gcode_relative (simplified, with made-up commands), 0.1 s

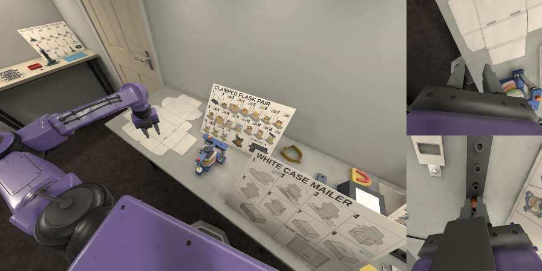R 348 -736 33, 0 -1 -100, 100 4 0, 14. L 401 400 181, 0 0 -100, 72 -69 0, 39. Base. Head 22 52. Camera 120 29 671, 57 24 -79, 38 -92 0

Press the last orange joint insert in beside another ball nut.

T1 G91 G1 X-0.1 Y-0.1 Z0.6 A0.0 B0.0 C0.0 S0.0
